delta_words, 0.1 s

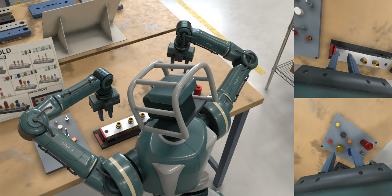R 174 993 1153, 0 100 0, 96 0 -28, 48. L -133 1041 907, 0 100 1, 88 0 48, 28. Base. Camera 1138, 2 72 70, 100 -3 0

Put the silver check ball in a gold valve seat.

R right 0 L left 53 up 4 away 6 tipaway 0 B500500500
